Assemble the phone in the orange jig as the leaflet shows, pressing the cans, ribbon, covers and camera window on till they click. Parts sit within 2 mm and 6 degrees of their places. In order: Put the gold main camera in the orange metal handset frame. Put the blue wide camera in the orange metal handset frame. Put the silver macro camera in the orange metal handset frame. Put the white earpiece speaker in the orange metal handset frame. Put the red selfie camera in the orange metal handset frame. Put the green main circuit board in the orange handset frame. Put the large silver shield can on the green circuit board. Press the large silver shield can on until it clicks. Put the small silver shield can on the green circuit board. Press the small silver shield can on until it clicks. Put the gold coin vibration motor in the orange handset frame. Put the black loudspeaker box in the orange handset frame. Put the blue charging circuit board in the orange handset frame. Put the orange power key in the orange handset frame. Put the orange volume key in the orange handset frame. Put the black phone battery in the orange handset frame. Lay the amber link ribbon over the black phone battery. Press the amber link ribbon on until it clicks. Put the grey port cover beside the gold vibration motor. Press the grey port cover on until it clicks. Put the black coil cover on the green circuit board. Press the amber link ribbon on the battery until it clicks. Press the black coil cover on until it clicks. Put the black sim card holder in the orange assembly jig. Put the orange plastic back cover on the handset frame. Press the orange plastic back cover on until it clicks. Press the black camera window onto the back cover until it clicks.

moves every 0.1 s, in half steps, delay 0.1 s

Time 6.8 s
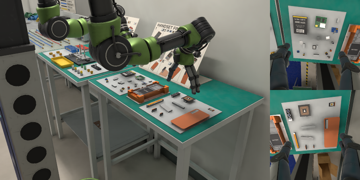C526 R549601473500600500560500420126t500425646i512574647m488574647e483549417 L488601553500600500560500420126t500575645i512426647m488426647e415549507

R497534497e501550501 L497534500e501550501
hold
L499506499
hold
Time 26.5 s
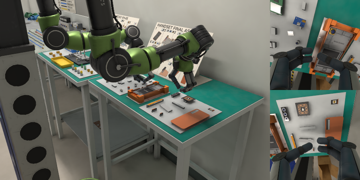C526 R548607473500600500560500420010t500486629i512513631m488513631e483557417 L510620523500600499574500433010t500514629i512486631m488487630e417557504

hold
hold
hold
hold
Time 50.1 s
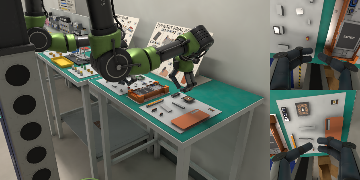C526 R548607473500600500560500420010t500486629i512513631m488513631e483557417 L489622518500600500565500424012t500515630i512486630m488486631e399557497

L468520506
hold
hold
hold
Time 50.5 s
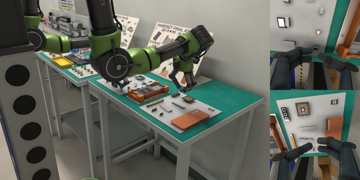C526 R549608473500600500560500420010t500486629i512513631m488513631e483557417 L482626520500600500564500423012t500515630i512486630m488486631e395556494

hold
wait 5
L499504499
L499510499500498500500
L499514499
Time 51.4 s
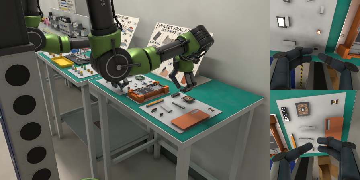C526 R549608473500600500560500420010t500486629i512513631m488513631e483557417 L482626520500600500564500423012t500515630i512486630m488486631e395556494

L499514499
L500510500500498500500
L500508500
hold
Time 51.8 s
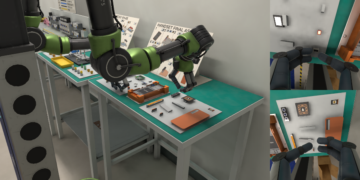C526 R549608473500600500560500420010t500486629i512513631m488513631e483557417 L482629520500600500565500424012t500515630i512486630m488486631e395556494

hold
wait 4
L497498497
hold
hold
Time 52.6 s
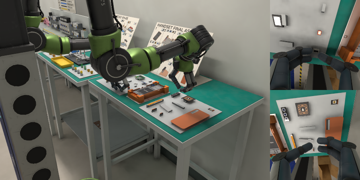C526 R549608473500600500560500420010t500486629i512513631m488513631e483557417 L482629520500600500565500424012t500515630i512486630m488486631e396556494

hold
hold
L499500501
hold
hold
L499500499
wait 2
Lt500495500i500505500m500505500
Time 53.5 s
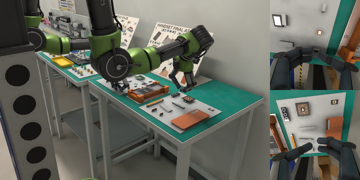C526 R549608473500600500560500420010t500486629i512513631m488513631e483557417 L482629520500600500565500424012t500515630i512486630m488486631e395556494

hold
Lt500495500m500505500
Lt500495500i500505500m500505500
Lt500495500i500505500m500505500
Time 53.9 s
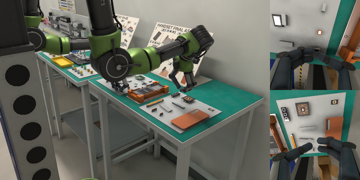C526 R549608473500600500560500420010t500486629i512513631m488513631e483557417 L482629520500600500565500424004t500511630i512490630m488490631e395556494

Lt500495500m500505500
Lt500498499i500501500m500502499
Lt500498499i500501500m500502499
Lt500498499i500502500m500502499
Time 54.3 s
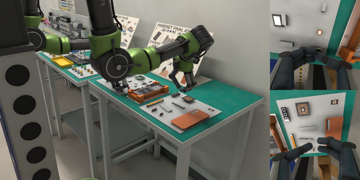C526 R549608473500600500560500420010t500486629i512513631m488513631e483557417 L482629520500600500565500424000t500506630i512494630m488495631e395556494

Lt500498499i500502499
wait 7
Lt500501500i500499500m500499500
Lt500506500i500494500m500494500
Lt500509500i500491500m500491500
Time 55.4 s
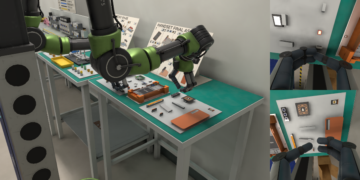C526 R549608473500600500560500420010t500486629i512513631m488513631e483557417 L482629520500600500565500424000t500506629i512495630m488495630e395556494

Lt500508500m500492500
hold
hold
hold
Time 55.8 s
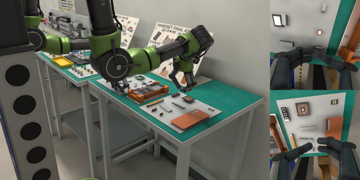C526 R549608473500600500560500420010t500486629i512513631m488513631e483557417 L482629520500600500565500424011t500515629i512486630m488487630e395556494

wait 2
L499492499
L499486499
L499482499
L499482499
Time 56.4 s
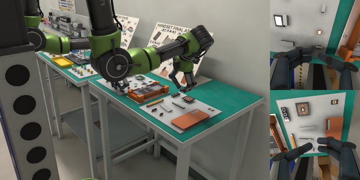C526 R549608473500600500560500420010t500486629i512513631m488513631e483557417 L482628520500600500565500424011t500515629i512486630m488486630e395556494

hold
hold
hold
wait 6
L499492501
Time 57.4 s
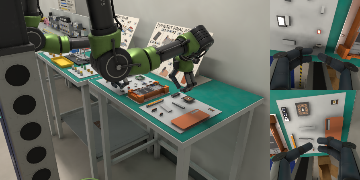C526 R549608473500600500560500420010t500486629i512513631m488513631e483557417 L482626520500600500565500424011t500515629i512486630m488486630e395556494

L499484501t500505500i500495500m500495500
L499474499t500508500i500492500m500492500
L499466499t500504500i500496500m500496500
L499464499t500509500i500490500m500490500
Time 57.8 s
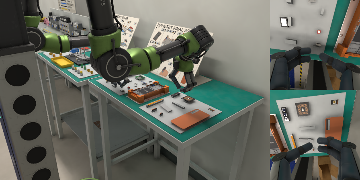C526 R549608473500600500560500420010t500486629i512513631m488513631e483557417 L482623520500600500565500424022t500520629i512481630m488481630e395556493

L497462500t500504500i500496500m500496500
L497466500t500512500i500488500m500488500
L499468499t500504500i500496500m500496500
L499474499t500510505i500490505m500490505
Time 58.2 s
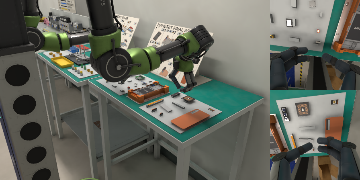C526 R549608473500600500560500420010t500486629i512513631m488513631e483557417 L482617520500600500565500424039t500529629i512473630m488473631e394556493

L499480499t500515515i500485516m500484516
Li500485514m500485514
hold
Lt500506504i500494503m500495503
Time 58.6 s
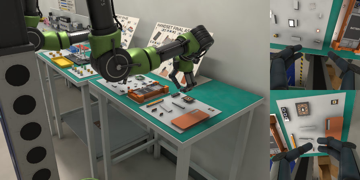C526 R549608473500600500560500420010t500486629i512513631m488513631e483557417 L482614520500600500565500424070t500544643i512457645m488456645e394556493

hold
Lt500503501
Lm500499500
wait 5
R511500488500504500500 L507500495499502499500t500493495i500508495m500508495
R528500472500508500500 L519500493497502497500t500488488i500512489m500512488
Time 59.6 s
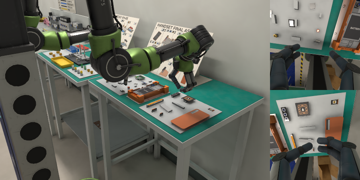C526 R549608473500600500560500420010t500486629i512513631m488513631e483557417 L482614520500600500565500424079t500548645i512452646m488452646e394556493

R558500444500518500500 L539502486496504496500t500486485i500514485m500514485
R582502420500524500500 L557502481495506493500t500488489i500512489m500511489
R598502405500530500500 L571504478492508491500t500489494i500511494m500511494
R601502402500530500500 L579504474492508491500t500490498i500510498m500510498
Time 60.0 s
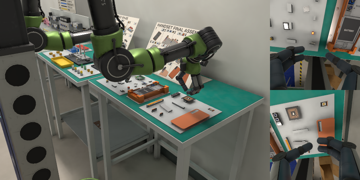C526 R554608467500600500555500416010t500486629i512513631m488513631e486557417 L486615519501600498564498423051t500535633i512467634m488467634e398557495

R583502419499526499500 L582504474490510491500t500489499i500512499m500513499
R559500440499520499500 L582504474490510491500t500487500i500512500m500512500
R531500466 L579504474490510491500t500498499i500502499m500501500
R512498484 L578506476490508491500t500493496i500505498m500504498
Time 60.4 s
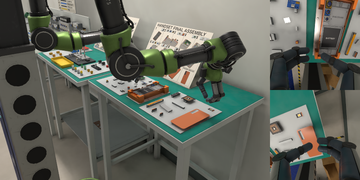C526 R571609451500600501539501408010t500486629i512513631m488513631e494556417 L501616514506600492558490419022t500520630i512481631m488481630e407558500

L579512474490508491500t500498499i500501499m500501499
L575520476490508491500t500492497i500506498m500506498
R500498500 L561526480493506493500t500490495i500508497m500509497
L544526483494504495500t500499502i500502501m500501501
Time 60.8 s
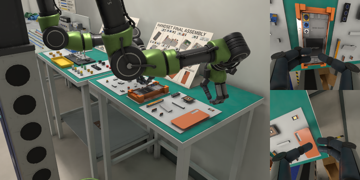C526 R573608449500600500537500407010t500486629i512513631m488513631e495555416 L513618510510599487554484418015t500516628i512484629m488484629e418557504

L524518492t500501502i500500501m500500501
L508508494t500498500i500503500m500502500
Lt500503502i500499501m500499501
Lt500503502
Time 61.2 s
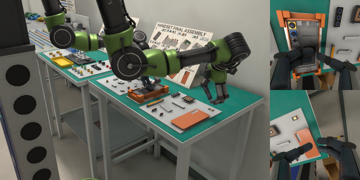C526 R574609449500600500537500407010t500486629i512513631m488513631e495555416 L521622508512598483552480417007t500512628i512488629m488487629e423556506

Lm500498502
Li500499501
hold
hold
R496498502
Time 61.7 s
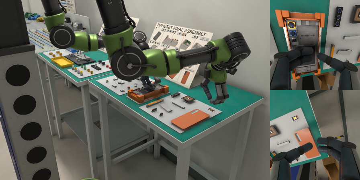C526 R573609449500600500537500407010t500486629i512513631m488513631e495555416 L521622507512598483552479417010t500514629i512487630m488487631e423556506

hold
hold
R499498501
hold
hold
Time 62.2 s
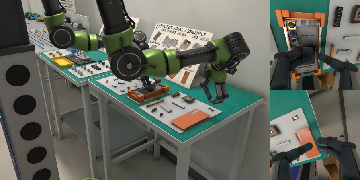C526 R573608449500600500537500407010t500486629i512513631m488513631e495555416 L521622507512598483552479417010t500514629i512487631m488487631e423556506

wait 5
L497504500
L497510500500500497500
L497512500498500496500
L497512500
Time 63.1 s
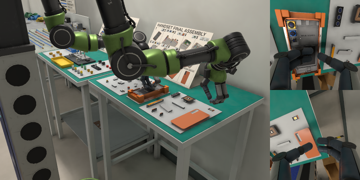C526 R573608449500600500537500407010t500486629i512513631m488513631e495555416 L521622507513598483552479417010t500514629i512487631m488487631e423556506

L499510499497500497500
L499508499
hold
hold
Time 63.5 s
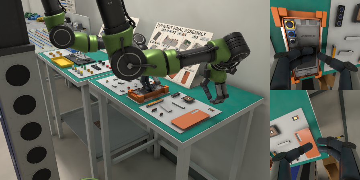C526 R573608449500600500537500407010t500486629i512513631m488513631e495555416 L521624507514597482551477417010t500514629i512487631m488487631e423556506

hold
Lt500495500i500505500m500505500
hold
Li500505500m500505500
Lt500495500i500505500m500505500
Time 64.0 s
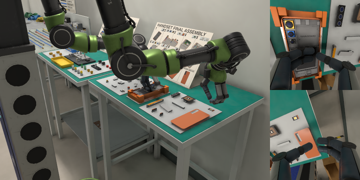C526 R573608449500600500537500407010t500486629i512513631m488513631e495555416 L521625507514597482551477417003t500510629i512491631m488490631e423556506

Lt500499500i500501500m500501500
Lt500498499i500502499m500502499
Lt500498499i500502499m500502499
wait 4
Lt500501500i500498500m500499500
Lt500505501i500495501m500495501
Lt500508501i500493501m500493501
